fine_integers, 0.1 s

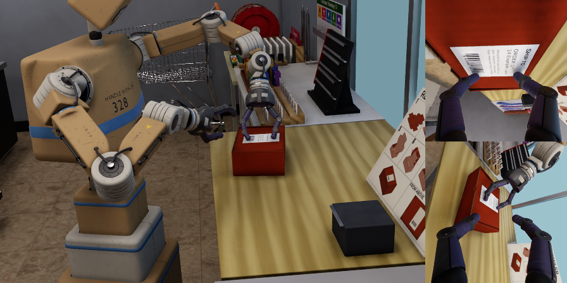R 404 -12 171, 45 81 -37, 57 6 82, 60, tips 0 -38 146, 0 38 147. L 485 111 95, 6 -50 -86, 100 10 1, 63, tips 0 40 145, 0 -40 147. Base. Camera 734 -1489 669, -23 91 -34, 97 22 -7
40366,-1196,17124,12363,22761,17614,5963,0,-3831,14641,0,3792,14688,48549,11065,9478,18187,19957,-4787,6279,0,3982,14526,0,-3956,14653,0,0,0

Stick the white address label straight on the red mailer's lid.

40438,-1207,17073,12380,22767,17612,5991,0,-3857,14644,0,3831,14691,48384,11211,9347,18224,20060,-4902,6400,0,4033,14576,0,-3993,14656,-17,10,-2
